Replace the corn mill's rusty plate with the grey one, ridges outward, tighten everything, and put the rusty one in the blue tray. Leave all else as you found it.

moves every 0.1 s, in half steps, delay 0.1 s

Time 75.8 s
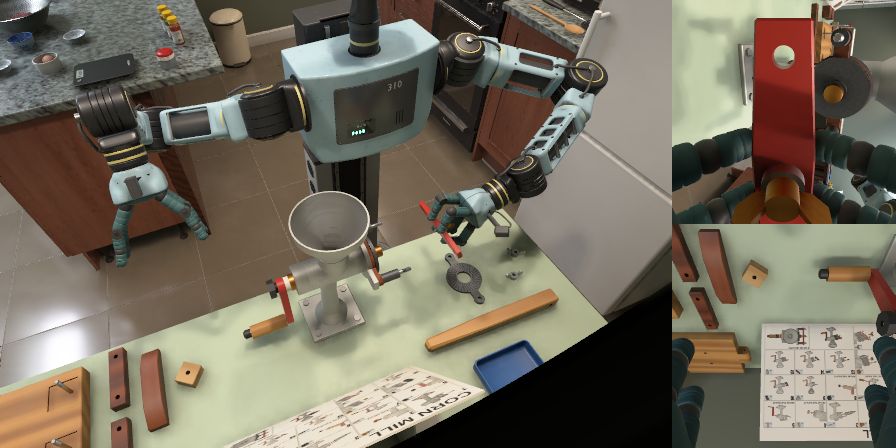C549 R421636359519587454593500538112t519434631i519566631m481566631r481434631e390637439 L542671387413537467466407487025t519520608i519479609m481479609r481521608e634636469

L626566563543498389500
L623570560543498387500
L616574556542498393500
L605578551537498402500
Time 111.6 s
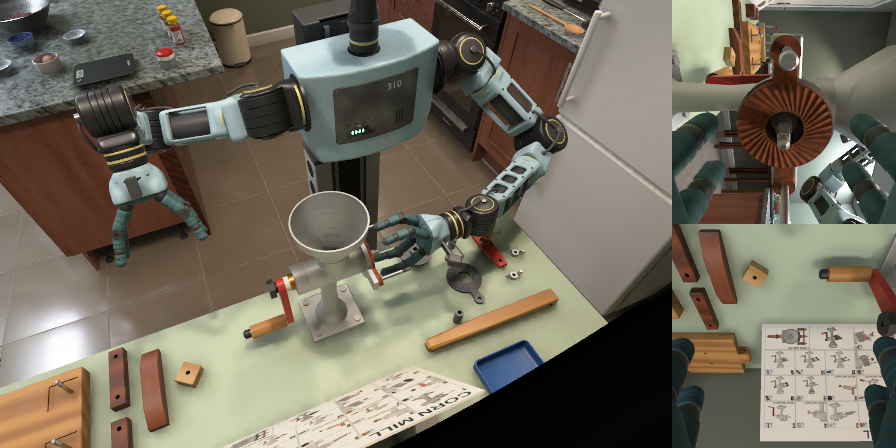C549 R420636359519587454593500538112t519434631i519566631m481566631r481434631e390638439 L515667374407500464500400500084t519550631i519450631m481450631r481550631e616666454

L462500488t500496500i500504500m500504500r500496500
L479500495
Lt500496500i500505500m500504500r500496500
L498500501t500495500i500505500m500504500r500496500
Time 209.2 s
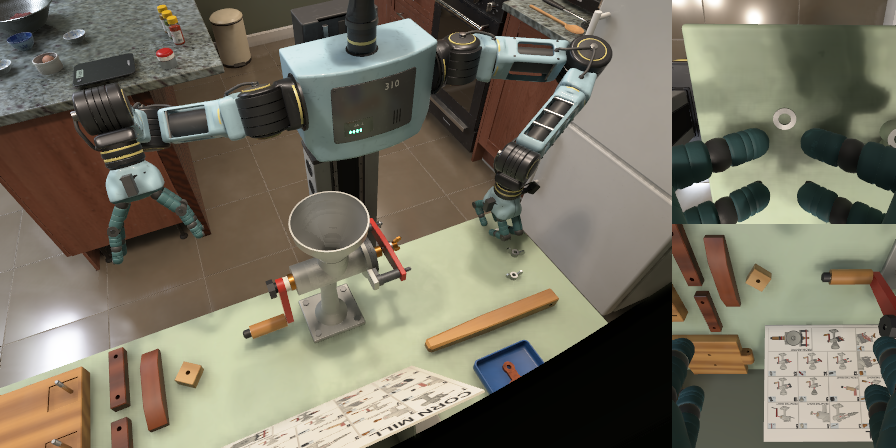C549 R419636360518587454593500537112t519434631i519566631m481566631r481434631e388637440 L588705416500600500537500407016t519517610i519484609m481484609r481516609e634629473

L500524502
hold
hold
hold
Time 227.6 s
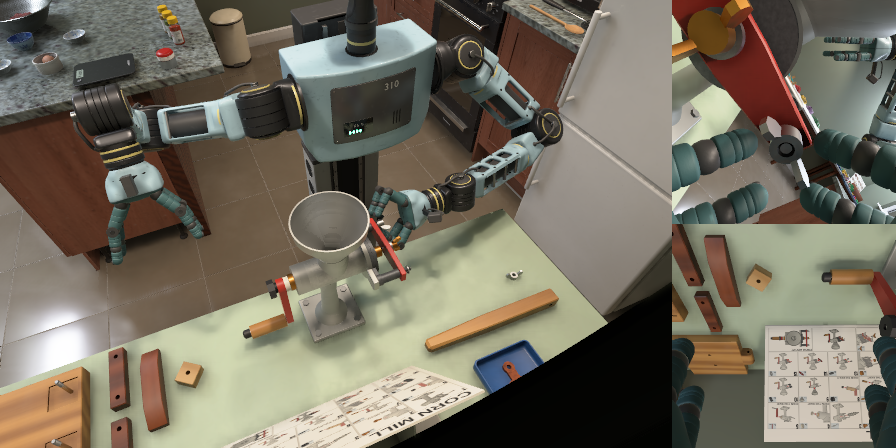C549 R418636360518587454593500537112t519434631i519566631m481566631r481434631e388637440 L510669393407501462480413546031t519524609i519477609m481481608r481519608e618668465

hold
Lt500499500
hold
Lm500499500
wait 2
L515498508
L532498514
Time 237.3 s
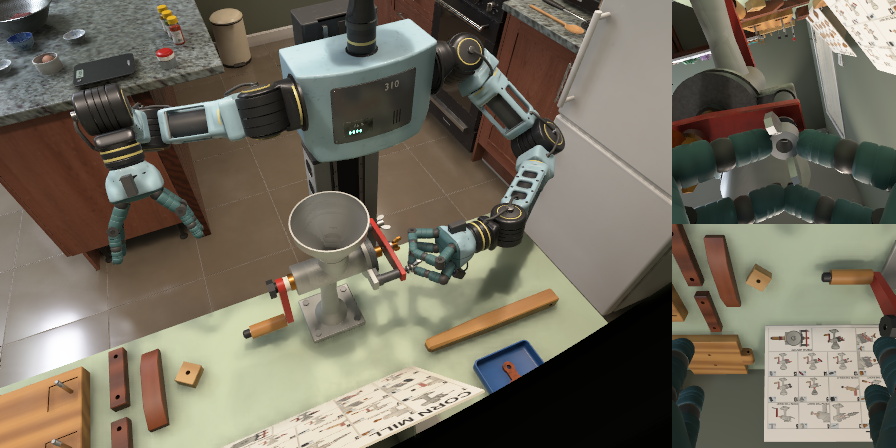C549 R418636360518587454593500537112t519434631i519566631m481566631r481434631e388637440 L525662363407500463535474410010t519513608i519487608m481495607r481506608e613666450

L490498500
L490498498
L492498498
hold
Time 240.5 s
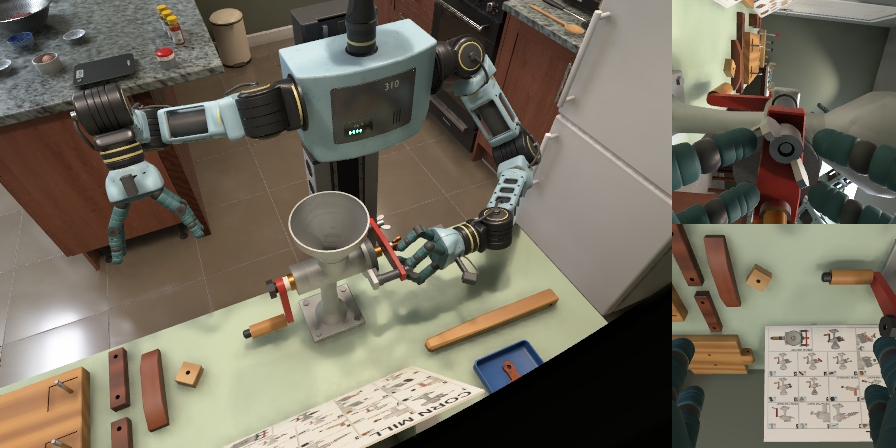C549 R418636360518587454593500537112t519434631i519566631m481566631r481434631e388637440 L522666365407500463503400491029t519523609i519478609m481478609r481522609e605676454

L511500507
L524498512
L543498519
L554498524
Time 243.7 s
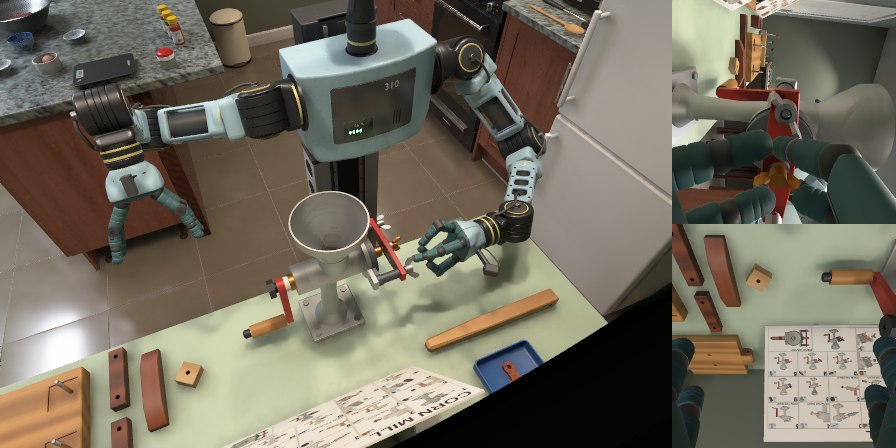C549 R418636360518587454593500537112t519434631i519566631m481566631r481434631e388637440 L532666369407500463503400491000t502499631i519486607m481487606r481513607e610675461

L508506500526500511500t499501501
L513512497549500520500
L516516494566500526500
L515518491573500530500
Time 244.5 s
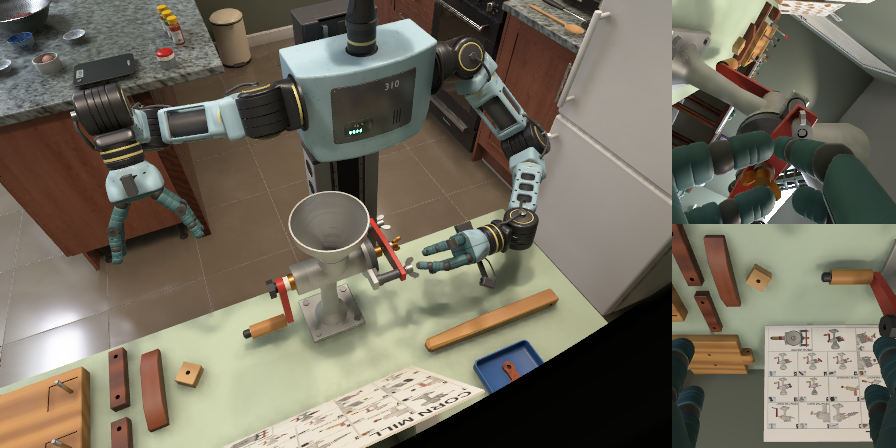C549 R418636360518587454593500537112t519434631i519566631m481566631r481434631e388637440 L535670367407500463521418447000t501500632i519487606m481487606r481513606e611673460

L473500491
L483500496
hold
hold
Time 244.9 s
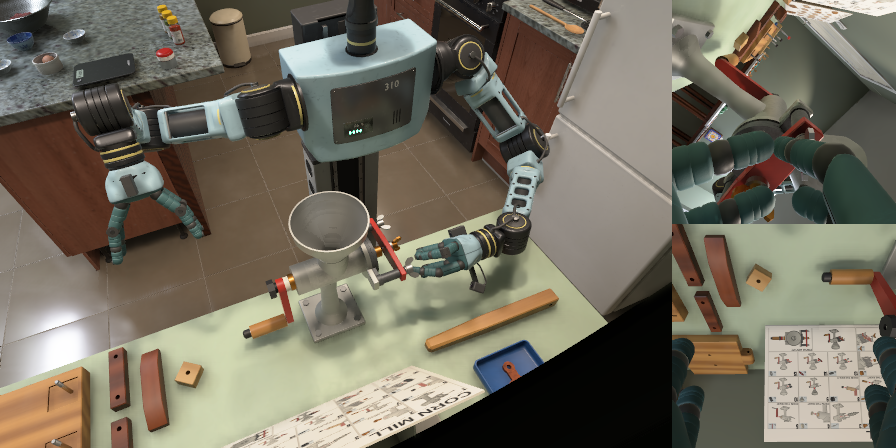C549 R418636360518587454593500537112t519434631i519566631m481566631r481434631e388637440 L531671365407500464523423440000t501500632i519487606m481487606r481513606e610674457

hold
hold
hold
L508498483
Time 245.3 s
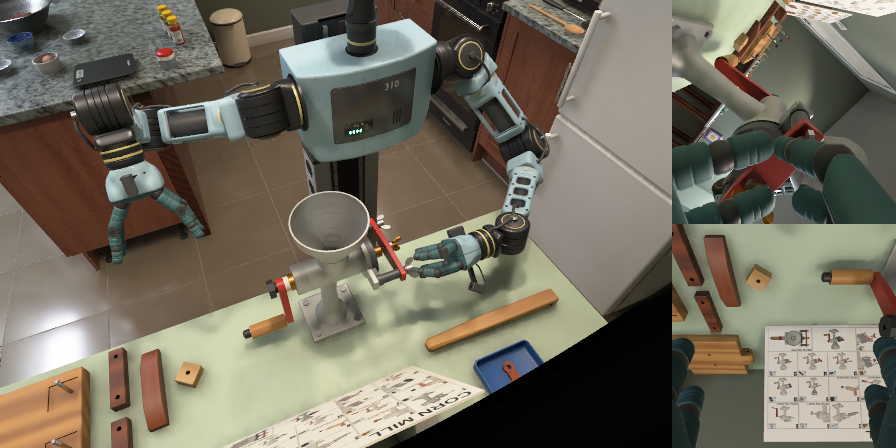C549 R418636360518587454593500537112t519434631i519566631m481566631r481434631e388637440 L530671365407500463523423440000t501500632i519487606m481487606r481513606e610674456

L514494466
L516476459
L514456466
L504442493
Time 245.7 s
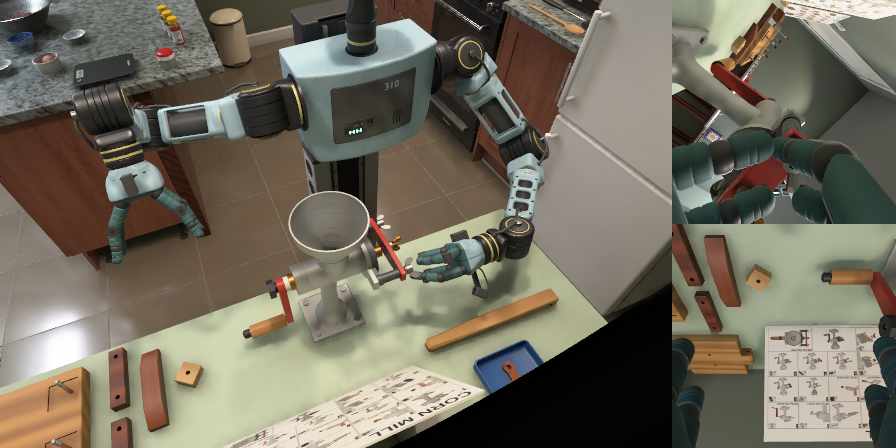C549 R418636360518587454593500537112t519434631i519566631m481566631r481434631e388637440 L532670361407500464523423440000t501498632i519487606m481487606r481513606e608673453

L495440521t500503501
L484460550
L478484563500500502500t499503501
L477520558t499502501
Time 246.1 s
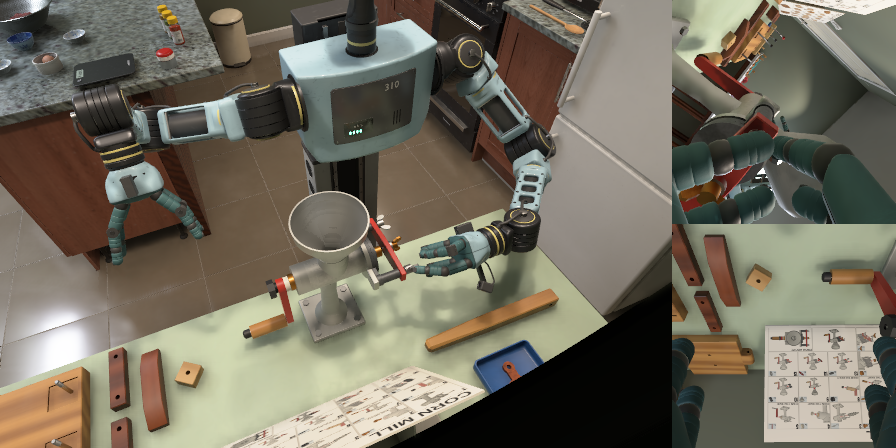C549 R418636360518587454593500537112t519434631i519566631m481566631r481434631e388637440 L531662361407501463523423440000t502499632i519487606m481487606r481513606e611670453

L483546543
L494560515
L505560487t500497498
L516542459t500495498
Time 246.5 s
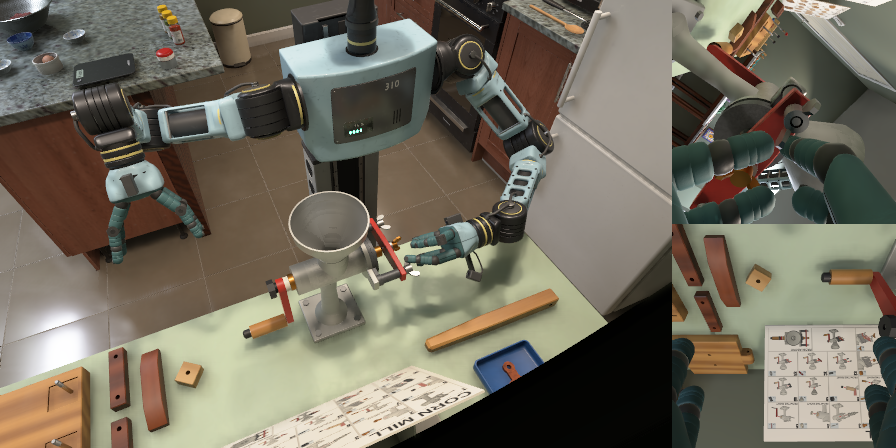C549 R418636360518587454593500537112t519434631i519566631m481566631r481434631e388637440 L529666369407500463524423440001t501505634i519487606m481487606r481513606e612672458

L523518442
L523486442t500495498
L517456455
L507438487
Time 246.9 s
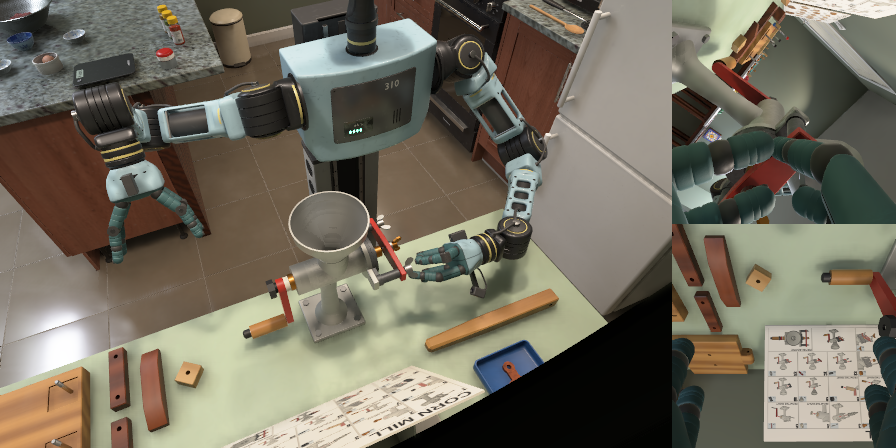C549 R419636360518587454593500537112t519434631i519566631m481566631r481434631e388637440 L531671362407499464524423440000t501497631i519487606m481487606r481513606e608674454

L495434519t499503501
L485452546
L479480561t499504502
L477514558t499504501
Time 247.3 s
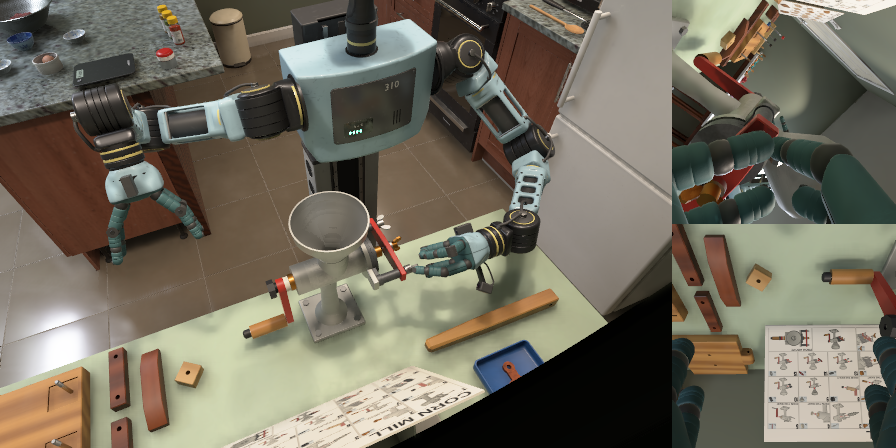C549 R418636360518587454593500537112t519434631i519566631m481566631r481434631e388637440 L531662361407500463524423440000t501497631i519487606m481487606r481513606e611670452

L482542547
L493558519
L504562491t500497499
L515546463
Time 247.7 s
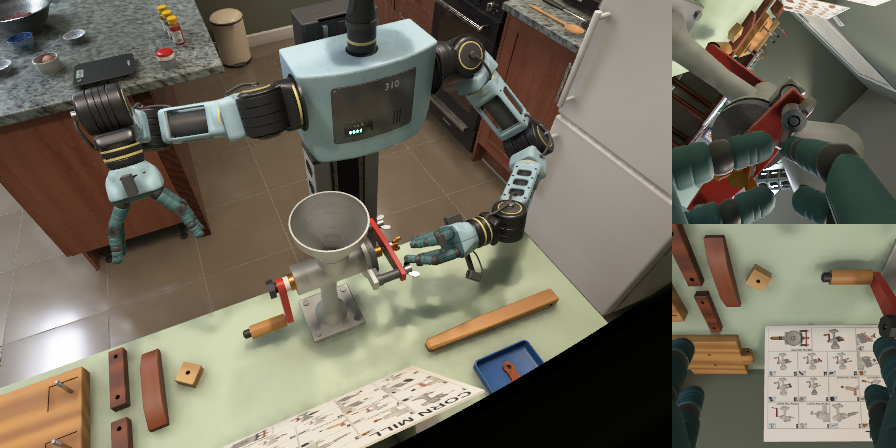C549 R418636360518587454593500537112t519434631i519566631m481566631r481434631e388637440 L528666368407500463524423440001t501504634i519487606m481487606r481513606e612672458

L522524446
L523490442t500495498
L518460451t500498499
L509438482
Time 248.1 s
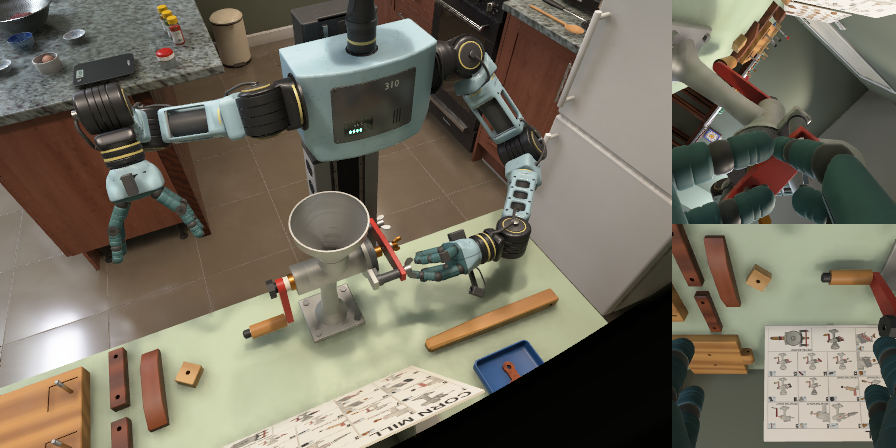C549 R419636360518587454593500537112t519434631i519566631m481566631r481434631e388637440 L531671362407499464524423440000t501498632i519487606m481487606r481513606e608674454

L497434514t499502501e528470495
L486450542
L479474559t499505502
L477508560
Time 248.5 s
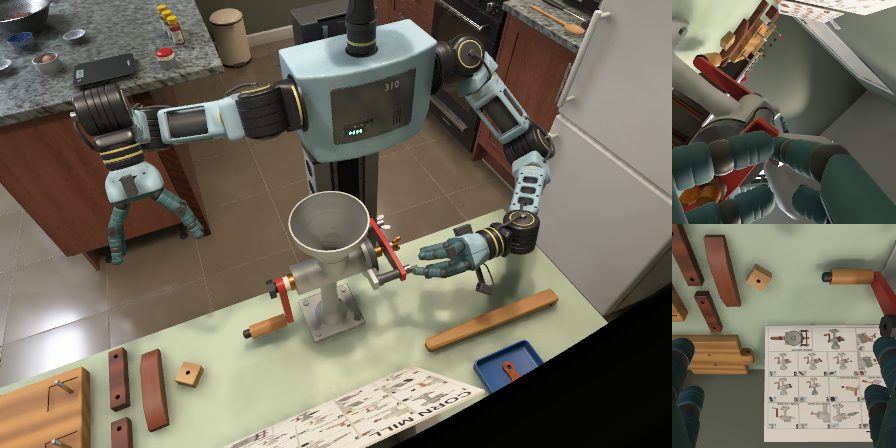C549 R418636360518587454593500537112t519434631i519566631m481566631r481434631e388638440 L531662361407500463524423440000t501497632i519487606m481487606r481513606e611670452

L481536551t499502500
L492558525
L503564497
L514550466t500496498
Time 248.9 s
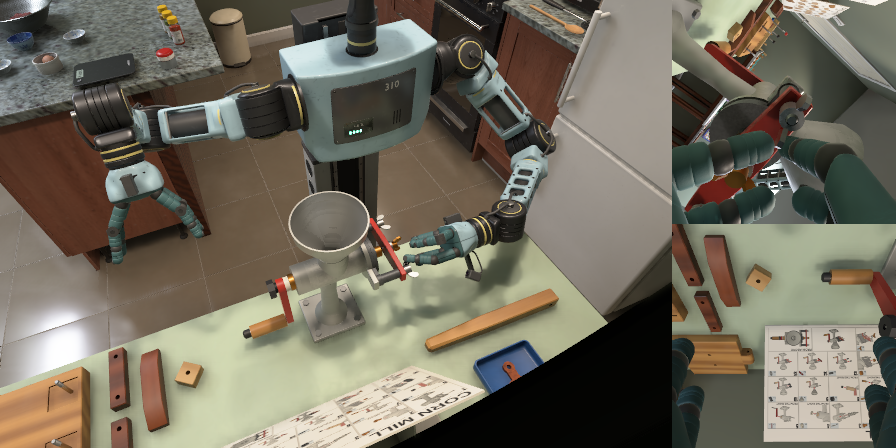C549 R418636360519587454593500537112t519434631i519566631m481566631r481434631e388638440 L528665368407500463524423440001t501504634i519487606m481487606r481513606e612671457

L521528448t500495498
L523494442t500495498
L519462449t499498499
L508440477
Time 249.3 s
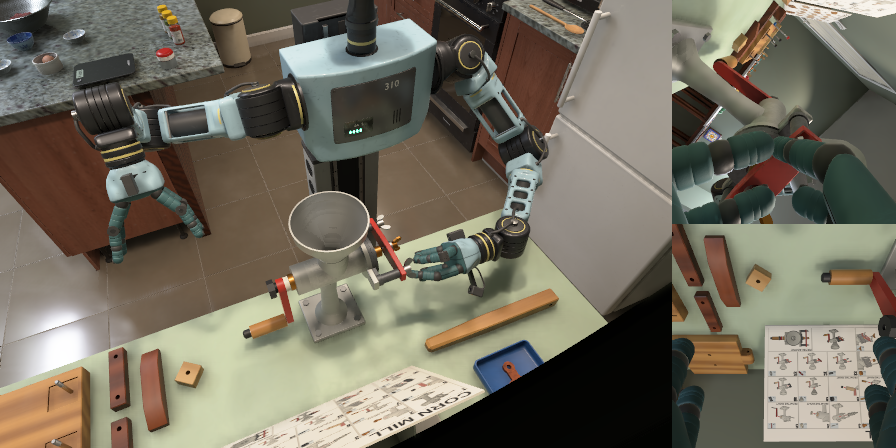C549 R419636360518587453593500537112t519434631i519566631m481566631r481434631e388637440 L530672364407499464524423440000t501498632i519487606m481487606r481513606e608673454

L498434508
L489446538t499504501
L482470557t499505502
L479504559
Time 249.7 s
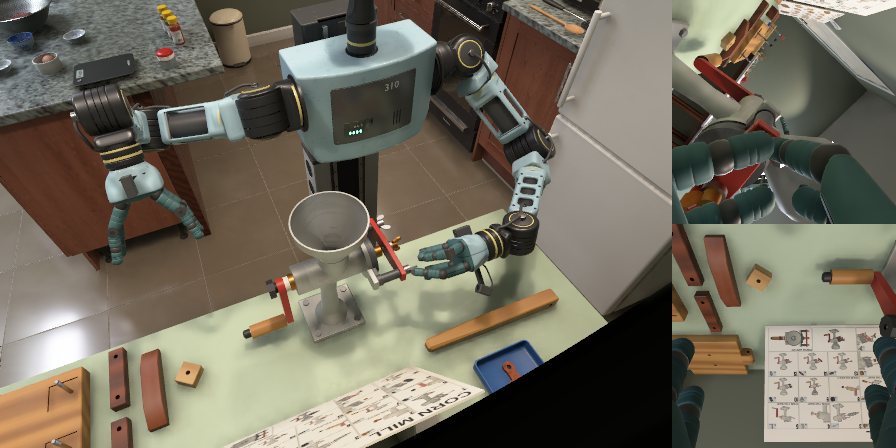C549 R418636360518587454593500537112t519434631i519566631m481566631r481434631e388638440 L531663360407500463524423440000t501496631i519487606m481487606r481513606e611670452

L482532549t499502501
L490550522
L500552498
L505540489t500498499
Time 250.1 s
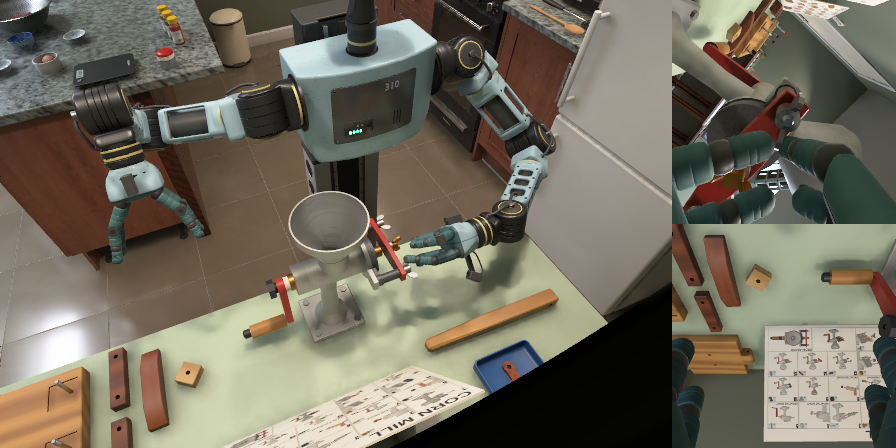C549 R418636360518587454593500537112t519434631i519566631m481566631r481434631e388638440 L528665368407500463524423440000t501503634i519487606m481487606r481513606e612671457

hold
Lt500498499
Lt500496498
hold
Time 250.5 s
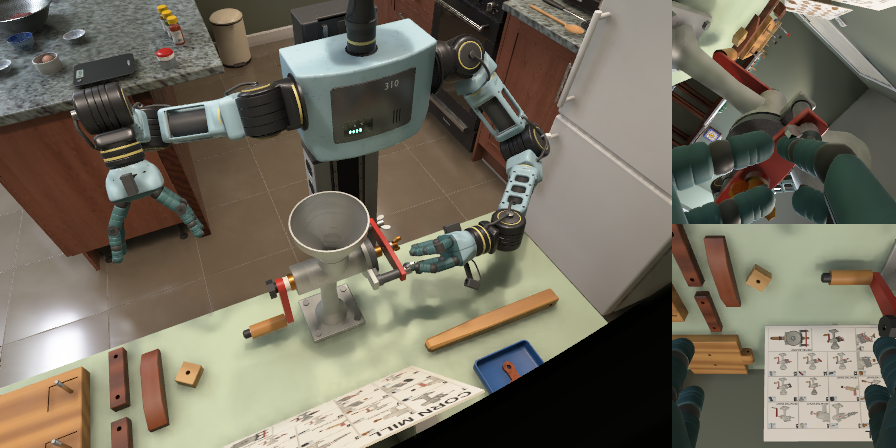C549 R418636360518587453593500537112t519434631i519566631m481566631r481434631e388637440 L528669367407499464524423440000t501503633i519487606m481487606r481513606e610673457

Lt500495498
Lt500495498
hold
L502500499
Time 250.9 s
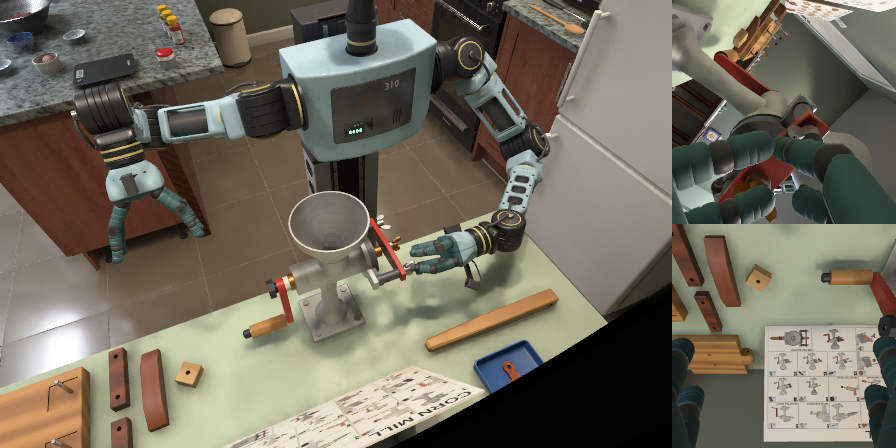C549 R418636360518587454593500537112t519434631i519566631m481566631r481434631e388637440 L528670367407500464524423440000t501498631i519487606m481487606r481513606e610673457

L512500503
L522500512t500501500
L527500531t500502501
L523500557t500502501
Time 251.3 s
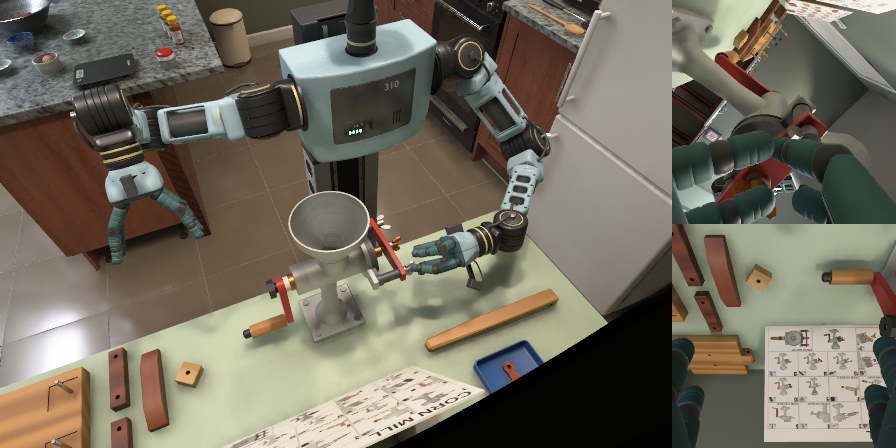C549 R418636360518587454593500537112t519434631i519566631m481566631r481434631e388637440 L530670367407500463524423440000t501497631i519487606m481487606r481513606e610673457

L505500588t500502501
L483500609
L465500617
L454500610
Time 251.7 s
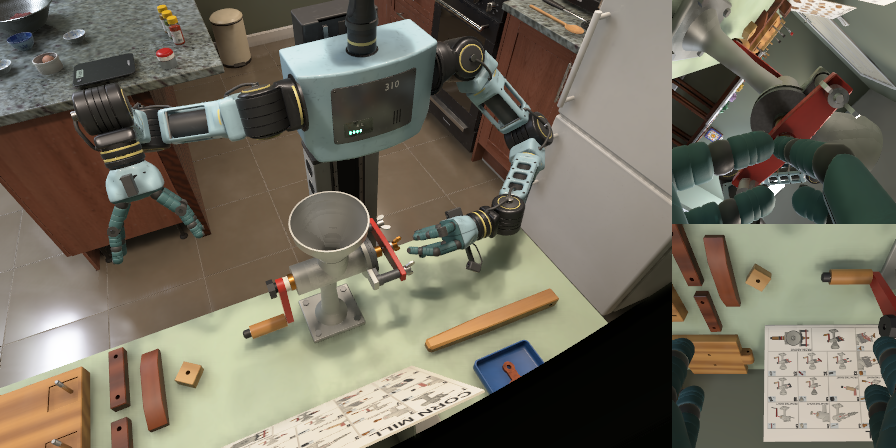C549 R418636360519587454593500537112t519434631i519566631m481566631r481434631e388638440 L531670380407500463524423440000t501499632i519487606m481487606r481513606e615673467

L451500581
L451500548
L458500521
L466500504
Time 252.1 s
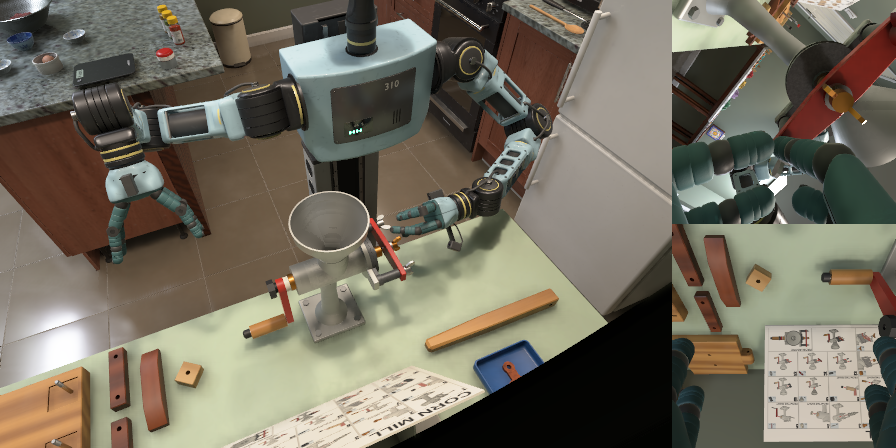C549 R418636360518587454593500537112t519434631i519566631m481566631r481434631e388637440 L523671392407500463524423440000t501499632i519487606m481487606r481513606e617672476

hold
L490498500
hold
hold
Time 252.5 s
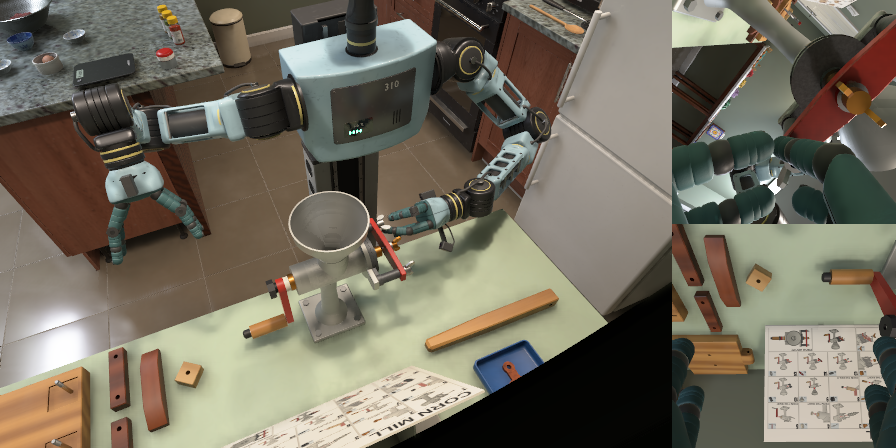C549 R418636360518587454593500537112t519434631i519566631m481566631r481434631e388637440 L520671391407500463524423440000t501499632i519487606m481487606r481513606e616673474

hold
L507488487
L512474476
L511456480
L503444497
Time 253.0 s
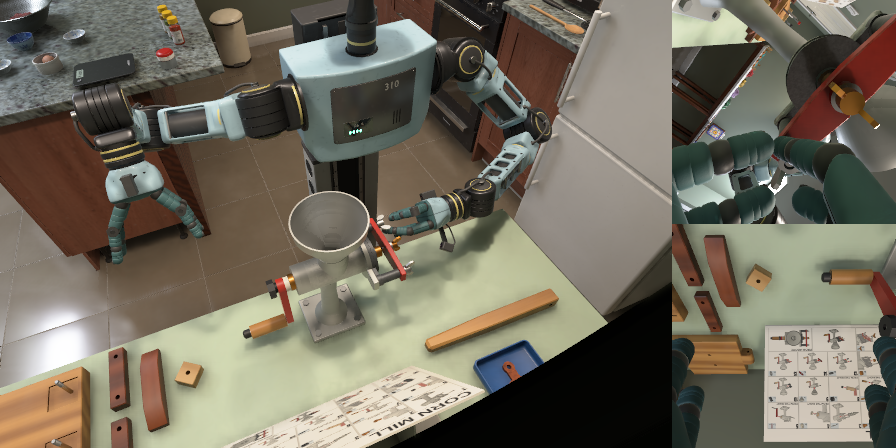C549 R418636360518587454593500537112t519434631i519566631m481566631r481434631e388637440 L520669390407500464524423440000t501499632i519487606m481487606r481513606e616673472

L492448525
L482462549t499503501
L479492561
L479522559t498502500
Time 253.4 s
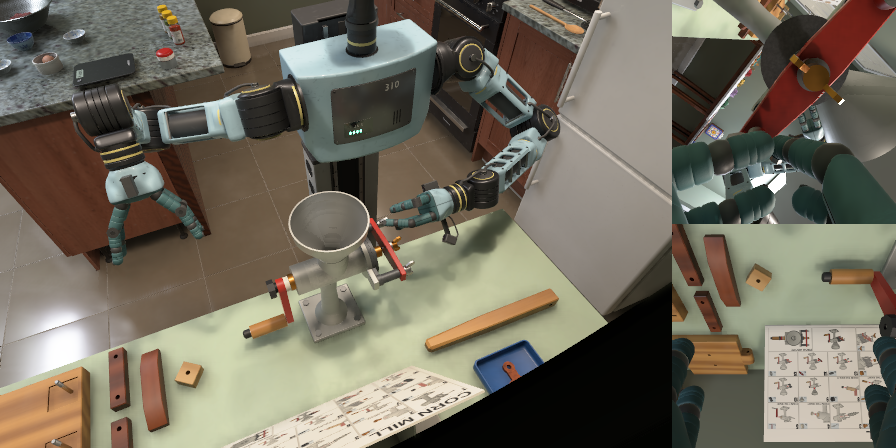C549 R419636360518587454593500537112t519434631i519566631m481566631r481434631e388637440 L520662391407500463524423440000t502499632i519487606m481487606r481513606e619669470

L487548538
L495562511
L509556480t499497499
L519540455t499495498
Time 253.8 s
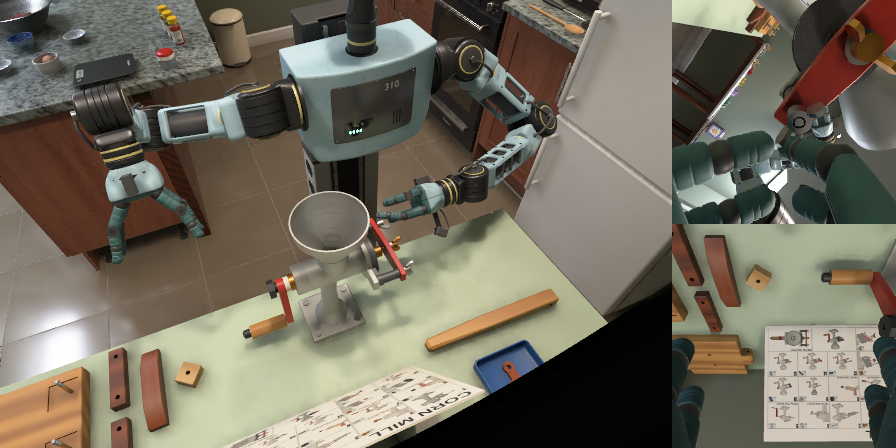C549 R418636360518587454593500537112t519434631i519566631m481566631r481434631e388637440 L517667397407500463524423440001t501504634i519487606m481487606r481513606e618670475

L523510442
L523480442t500496498
L513452462
L505438489t499502501
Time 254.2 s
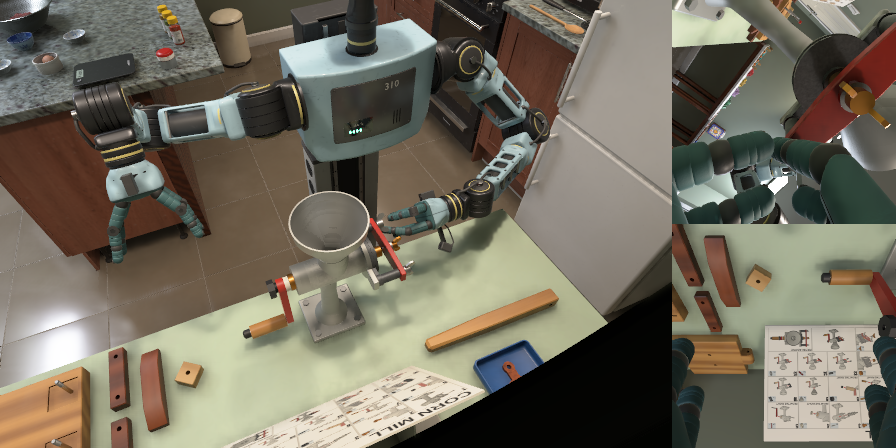C549 R418636360518587454593500537112t519434631i519566631m481566631r481434631e388637440 L520670390407499464524423440000t501496631i519487606m481487606r481513606e615673472

L492440523t499504501
L484456548t499505502
L478488563
L477518560t499503501
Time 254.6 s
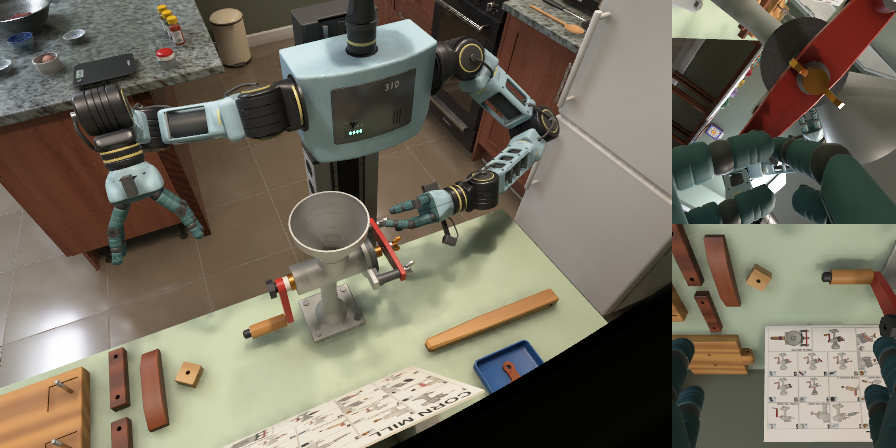C549 R418636360518587454593500537112t519434631i519566631m481566631r481434631e388638440 L520662390407500463524423440000t501498632i519487606m481487606r481513606e619669470

L484546541
L494560515t500500499
L508558483
L518544459t500496498
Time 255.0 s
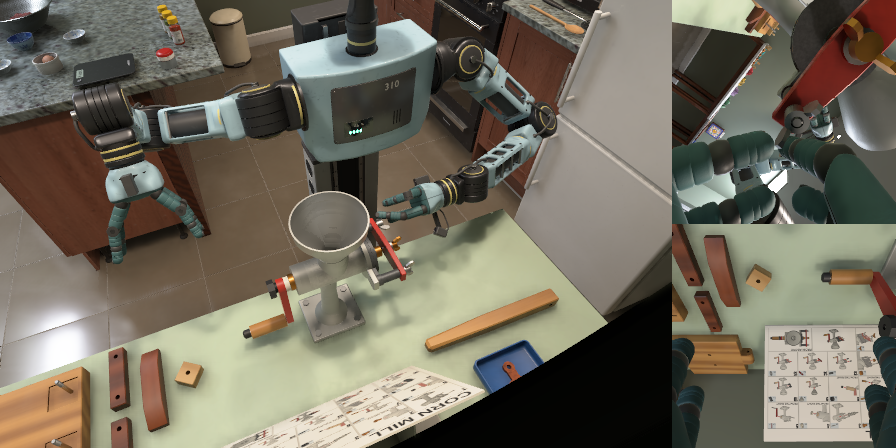C549 R418636360518587454593500537112t519434631i519566631m481566631r481434631e388637440 L517666397407500463524423440001t501504634i519487606m481487606r481513606e618671475

L522516444t500497499
L523486440
L515454456t499498499
L506438483t499499500
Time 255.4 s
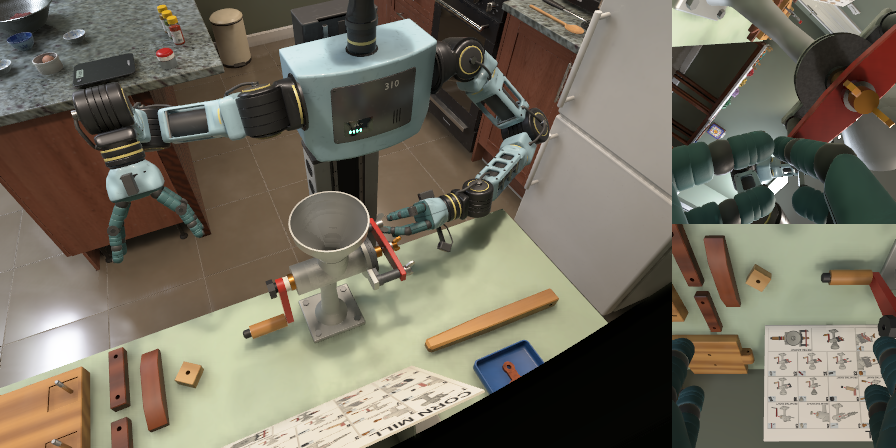C549 R418636360518587453593500537112t519434631i519566631m481566631r481434631e388637440 L519671392407499464524423440000t501499632i519487606m481487606r481513606e615674473

L493438519
L485452546t499503501
L479482561
L478512563t499504501
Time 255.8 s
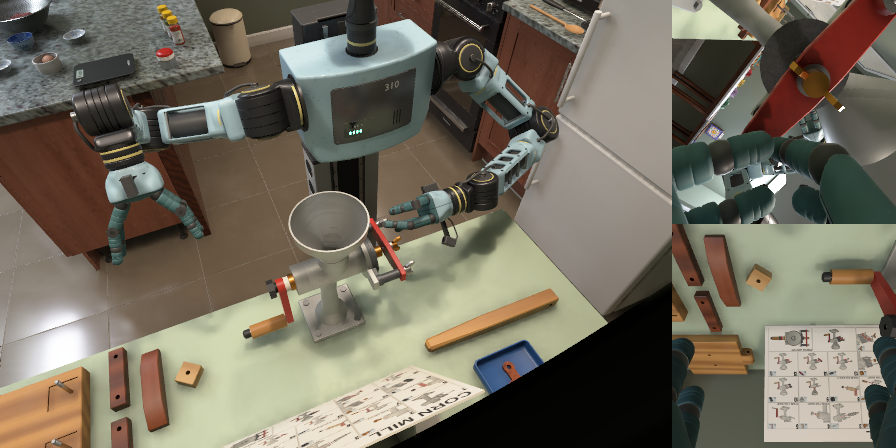C549 R418636360518587454593500537112t519434631i519566631m481566631r481434631e388638440 L519662390407500463524423440000t501497631i519487606m481487606r481513606e618669470

L483544545
L493560521
L505560489
L515548463t500496498
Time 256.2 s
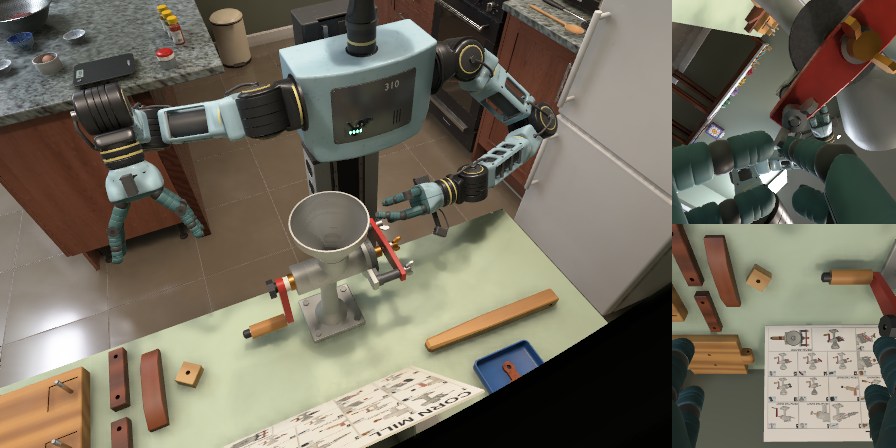C549 R418636360518587454593500537112t519434631i519566631m481566631r481434631e388637440 L517666397407500463524423440000t501504634i519487606m481487606r481513606e618670475

L522520446t500495498
L523490440t500495498
L518458453
L509440480
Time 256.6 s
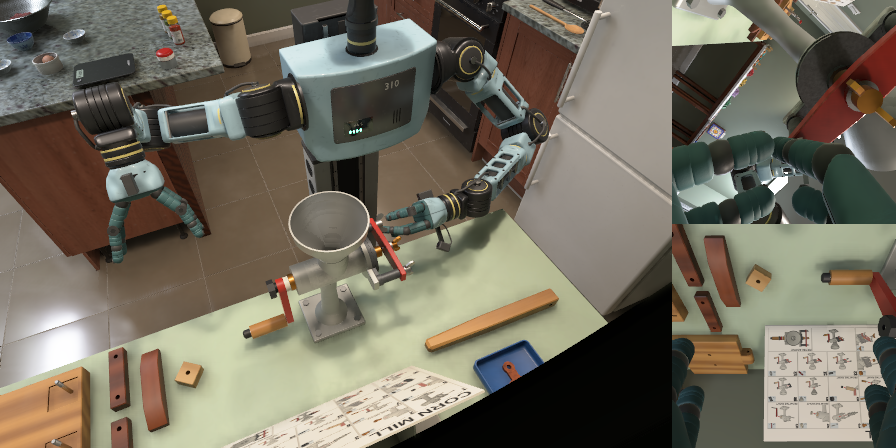C549 R418636360518587453593500537112t519434631i519566631m481566631r481434631e388637440 L519671391407500464524423440000t501497631i519487606m481487606r481513606e615674473

L497438514t499502501
L486450542t499503501
L479478559t499504502
L476506562t499504501
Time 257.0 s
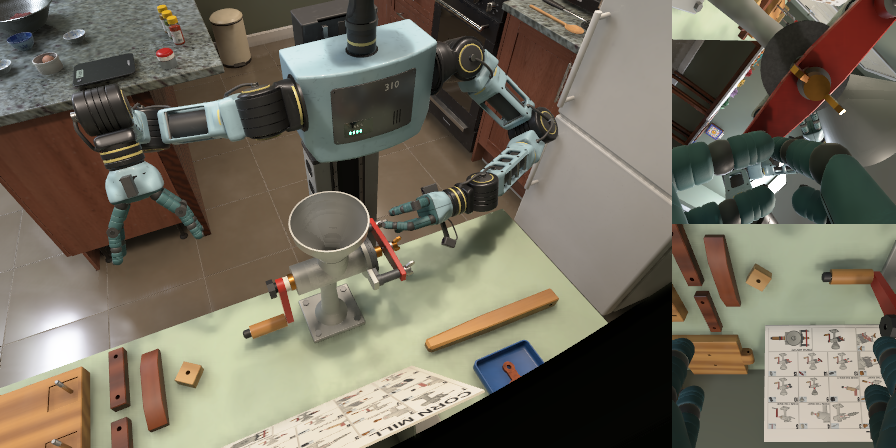C549 R418636360518587454593500537112t519434631i519566631m481566631r481434631e388637440 L519663389407500463524423440000t501497631i519487606m481487606r481513606e618670469

L482538547
L492554523
L504552493t499497499
L515540471
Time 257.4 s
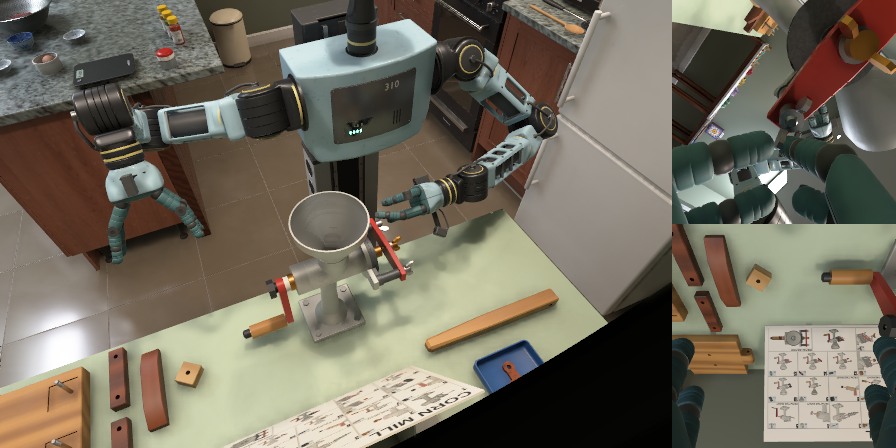C549 R418636360518587454593500537112t519434631i519566631m481566631r481434631e388637440 L516666397407500463524423440001t501504634i519487606m481487606r481513606e618670474

L531526475t500495498
L544516488t500498499
L554506505t500499499
L554500515t500500499
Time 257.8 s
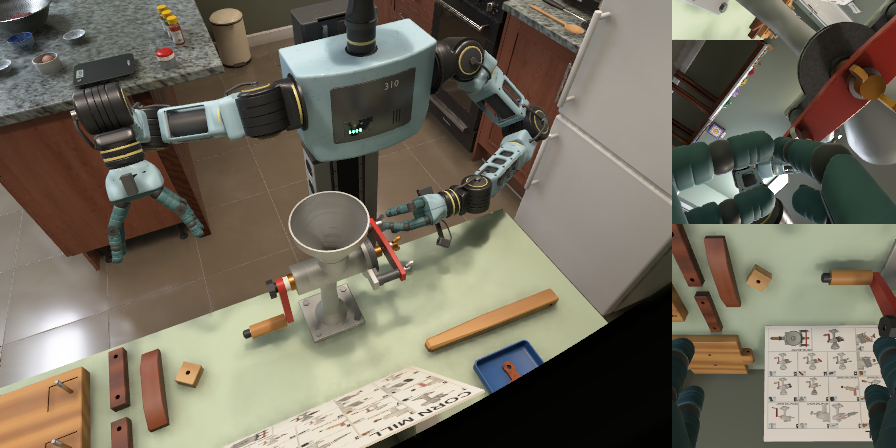C549 R418636360518587454593500537112t519434631i519566631m481566631r481434631e388637440 L520671394407500464524423440000t501499632i519487606m481487606r481513606e616673476

L541498516t500500499
Lt500501500
hold
hold
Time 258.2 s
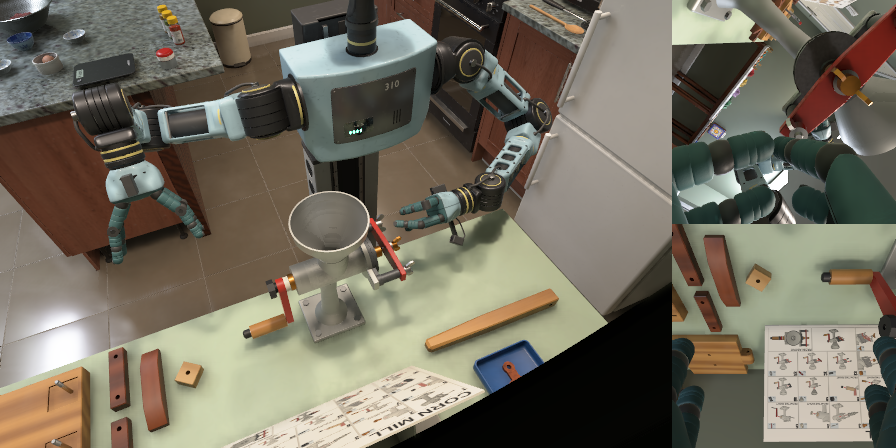C549 R419636360518587454593500537112t519434631i519566631m481566631r481434631e388637440 L527671396407500463524423440000t502499631i519487606m481487606r481513606e618671481

hold
hold
Lt500500501
Lt502510504i500495508m500495508r500505508
Lt507530506i500479521m500479521r500521521
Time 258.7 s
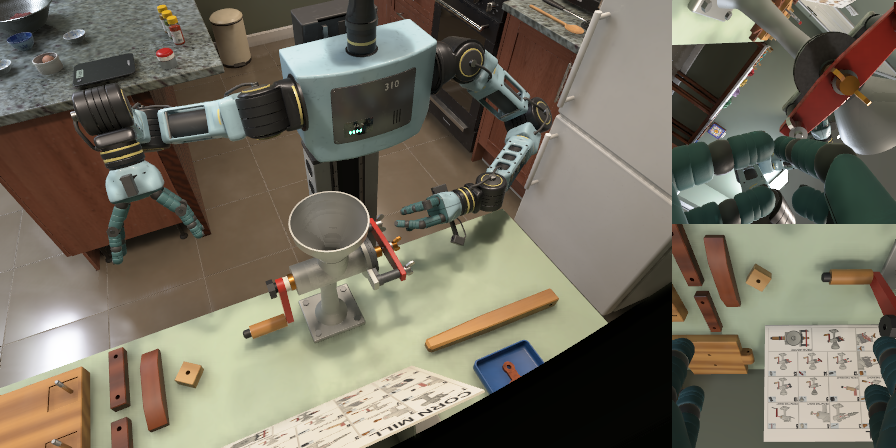C549 R418636360518587454593500537112t519434631i519566631m481566631r481434631e388637440 L527671396407500463524423440000t501500633i519487606m481487606r481513606e618671481

Lt511550503i500460525m500459525r500541525
Lt513551497i500454517m500454517r500546517
Lt509534494r500534506
Lt505519493i500481499m500482499r500518499
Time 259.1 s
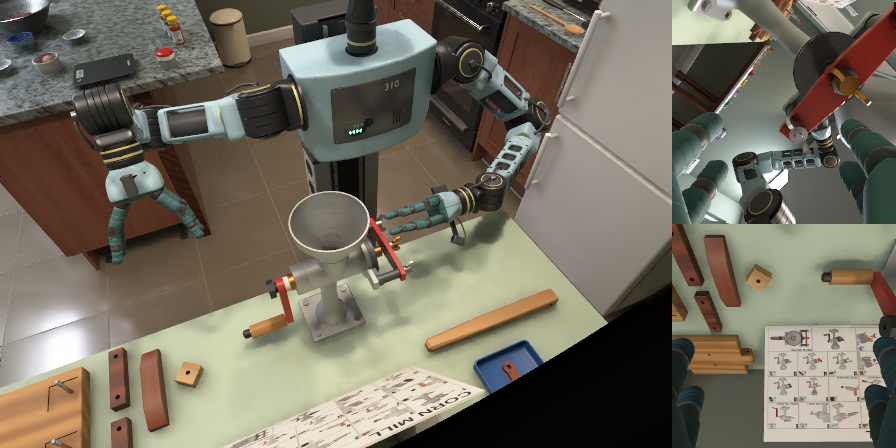C549 R418636360518587454593500537112t519434631i519566631m481566631r481434631e388637440 L527671396407500463524423440092t514553636i519446632m481446632r481554632e618671481

Lt503508497i500493499
Lt502504498
Lt501496500i500506500m500505500r500494500
L500498502502500500500t501489500i500512500m500512500r500488500
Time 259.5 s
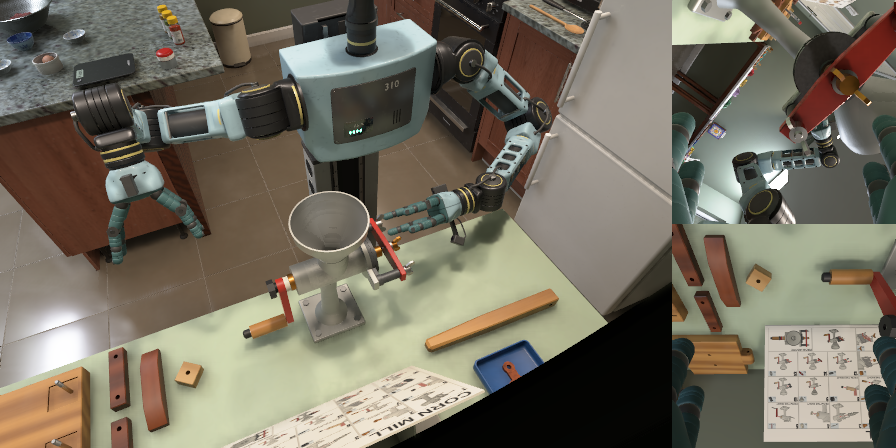C549 R418636360518587454593500537112t519434631i519566631m481566631r481434631e388637440 L527671396407500463524423440112t518565631i519434631m481435631r481565631e618671481

L500498502506500501500t500489500m500512500r500488500
L500496502511500505500t500490500i500510500m500511500r500489500
L498496501515500506500t500490500i500510500m500511500r500489500
L498494501517500508500t500489500i500511500m500511500r500489500
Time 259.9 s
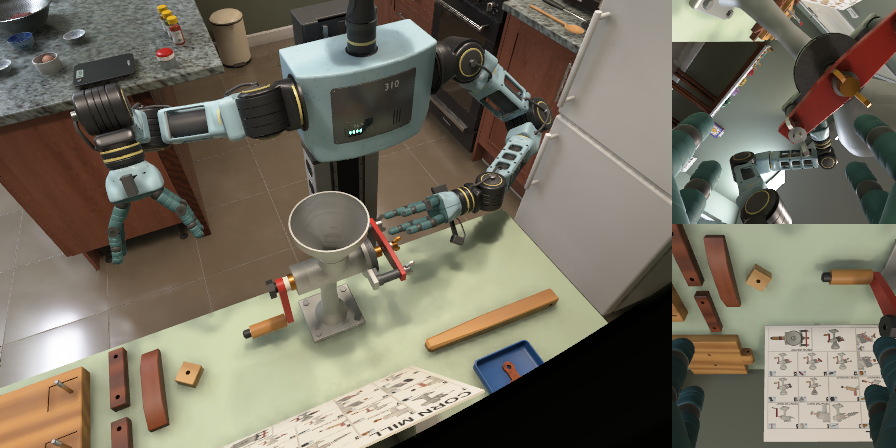C549 R418636360518587454593500537112t519434631i519566631m481566631r481434631e388637440 L527671396407500463525426438088t518552632i519448632m481449631r481551631e618671481

L496494501519500507500t500490500i500510500m500511500r500489500
L496492501519500507500t500490500i500510500m500511500r500489500
L496492501521500507500t500489500i500511500m500511500r500489500
L498492501520500509500t500489500i500511500m500511500r500489500
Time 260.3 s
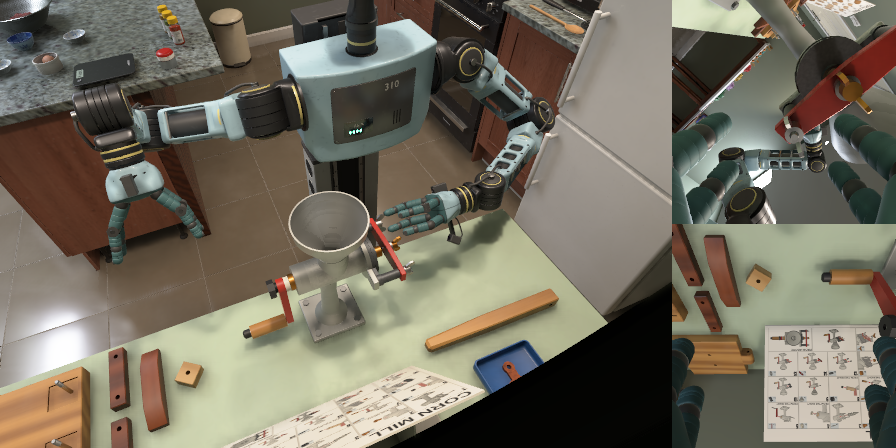C549 R418636360518587454593500537112t519434631i519566631m481566631r481434631e388637440 L526670395407500463527434430063t518538632i519460632m481462631r481538631e619670480

L498494501520500509500t500488500i500511500m500512500r500488500
L498494501518500509500t500487500i500512500m500512500r500488500
L496494501519500507500t500489499i500513499m500512499r500488499
L496492501519500507500i500507499m500506499r500494499
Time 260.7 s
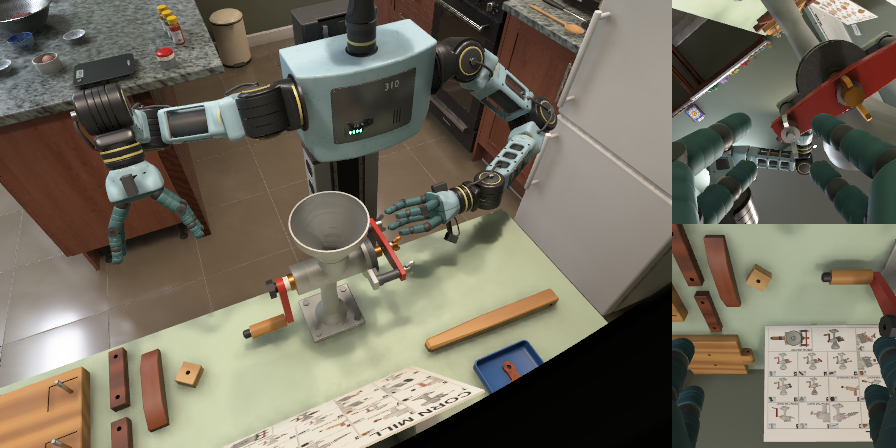C549 R418636360518587454593500537112t519434631i519566631m481566631r481434631e388637440 L525669395407500463530443424034t518523632i519473632m481475632r481525632e620669478

L496492501521500507500i500506500m500505500r500495500
L498492501520500509500t500497499i500505499m500505499r500496499
L498492500520500509500t500490497i500515495m500515495r500485495
L498494500520500509500t500497499i500506498m500505498r500495498
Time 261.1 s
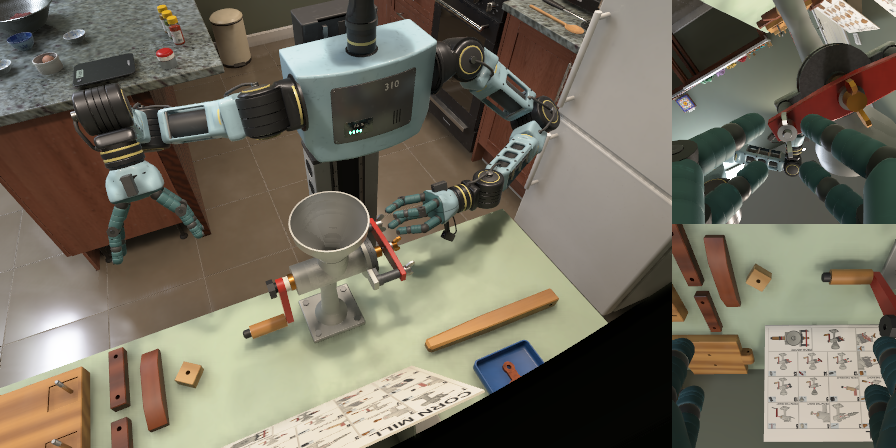C549 R418636360518587454593500537112t519434631i519566631m481566631r481434631e388637440 L525668395407500463532452419022t518518631i519480631m481481631r481519631e621668477

L496494501519500507500t500503501i500498501m500497501r500503501
L496494501517500506500
L494494501513500505500
L494496501509500504500i500498501
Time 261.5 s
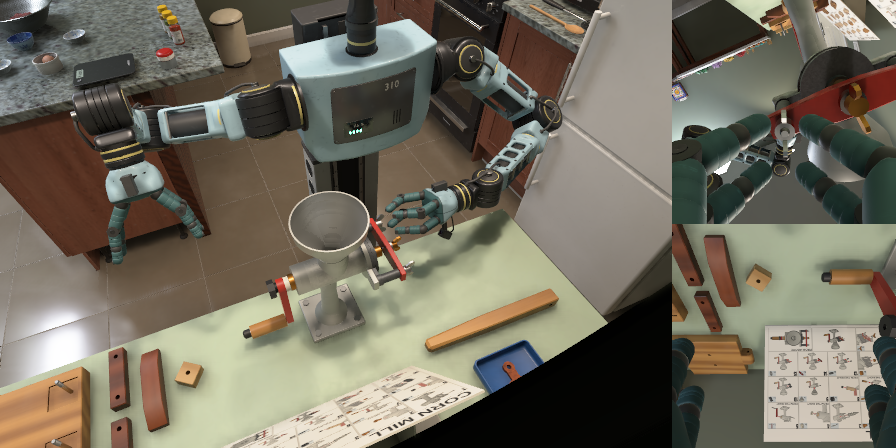C549 R418636360518587454593500537112t519434631i519566631m481566631r481434631e388637440 L524667394407500463534463414018t518518631i519483631m481483630r481517630e621667476

L492498498
L492498498
L490498498
L490498500
